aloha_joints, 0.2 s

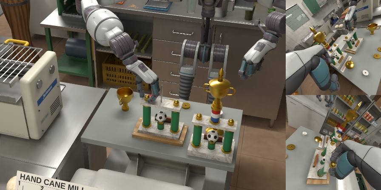R joints 97 49 -90 94 105 -54 -32, 715 -148 195, 1 -1 -100, 33 94 -1, 25, tips 21 35 153, 34 81 155, 9 81 154. L joints 77 72 -57 124 77 -68 21, 577 271 284, -1 0 -100, -86 51 1, 29, tips 24 -24 133, 24 -92 135, 9 -54 93. Torso joints 552. Base. Camera 2157 236 1273, -78 -22 -58, -27 96 0
[1.345, 1.254, -1.001, 2.171, 1.347, -1.186, 0.365, 0.25, 0.024, -0.024, 0.133, 0.024, -0.092, 0.135, 0.009, -0.054, 0.093, 1.691, 0.855, -1.577, 1.639, 1.838, -0.947, -0.557, 0.21, 0.021, 0.035, 0.153, 0.034, 0.081, 0.155, 0.009, 0.081, 0.154, 0.552, 0.000, 0.000, 0.000]

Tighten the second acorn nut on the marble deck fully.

[1.345, 1.255, -1.000, 2.172, 1.347, -1.186, 0.365, 0.25, 0.024, -0.023, 0.134, 0.024, -0.092, 0.135, 0.009, -0.055, 0.092, 1.691, 0.855, -1.578, 1.639, 1.837, -0.947, -0.557, 0.17, 0.021, 0.038, 0.153, 0.034, 0.077, 0.155, 0.009, 0.077, 0.154, 0.552, 0.000, 0.000, 0.000]
